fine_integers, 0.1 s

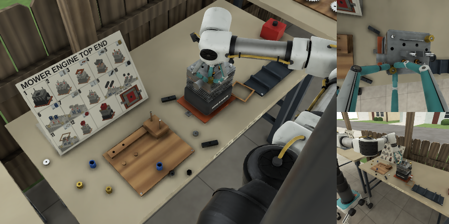R 405 -611 199, 10 -23 -97, -58 -80 13, 17, tips 0 -15 197, 14 2 198, -9 13 200. Base. Camera 8 103 1024, 40 -48 -79, -77 -64 0
40467,-61068,19882,28080,-8840,2423,1678,0,-1504,19721,1351,158,19839,-932,1266,19959,0,0,0

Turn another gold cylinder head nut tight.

40397,-61061,19843,28082,-8826,2408,1910,0,-1758,19720,1366,286,19826,-1186,1227,19957,1,-16,1
